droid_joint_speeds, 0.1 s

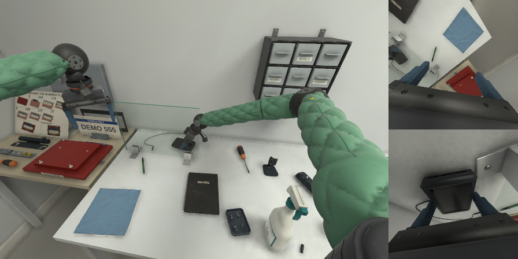R joints 89 50 -116 85 104 -33 -22, 915 -346 774, 35 38 -86, -74 68 0, 88. L joints 96 33 -83 102 96 -99 69, 762 56 1121, 0 0 -100, 0 100 0, 110. Torso joints 656. Base. Camera 145 -41 1434, 75 -36 -56, -44 -90 0

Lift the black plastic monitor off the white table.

[0.04, 0.02, 0.01, 0.03, 0.00, -0.04, 0.02, 0.36, 0.00, 0.00, 0.00, 0.00, 0.00, 0.00, 0.00, 0.00, 0.001, 0.000, 0.000, 0.00]
